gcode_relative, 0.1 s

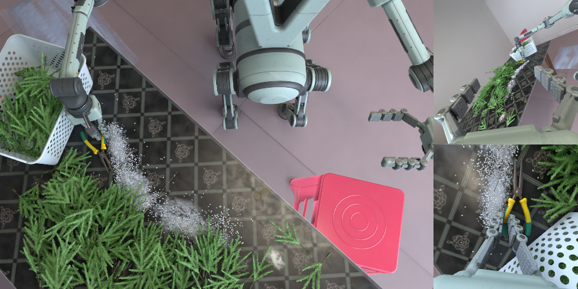R 455 -574 33, 20 5 -98, 24 -97 0, 12. L 582 125 335, -5 -100 -7, -91 8 -41, 116. Camera 786 -225 1095, -26 0 -97, 3 100 0

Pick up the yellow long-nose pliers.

T1 G91 G1 X0.0 Y0.1 Z12.4 A0.0 B0.0 C0.0 S0.3
